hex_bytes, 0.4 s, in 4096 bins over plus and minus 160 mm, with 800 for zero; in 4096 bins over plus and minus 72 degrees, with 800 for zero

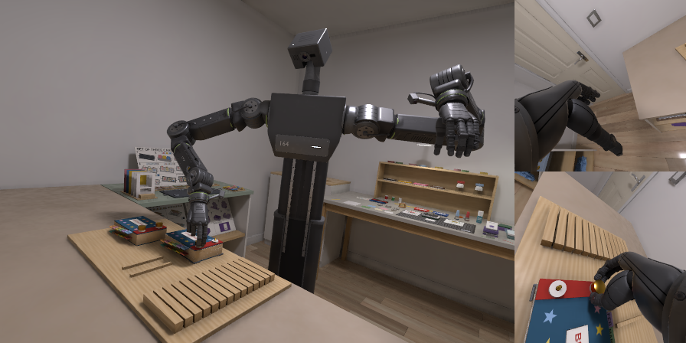R -143 328 797, -1 100 2, 24 2 -97, 22, tips 11 23 103, 19 57 105, 5 59 105, -9 36 47, -18 35 43. L 428 -19 609, 0 100 0, 29 0 96, 81, tips 13 10 103, 18 -89 104, 3 -90 105, -11 -90 102, -24 -88 86. Base. Camera 400, 1 12 99, 99 -10 0

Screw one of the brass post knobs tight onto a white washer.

7E78027FB8007EC451BD8800800800800800800800800800800800800800800800800800800800800800000800800800800800800800800800800800800800800800800800800
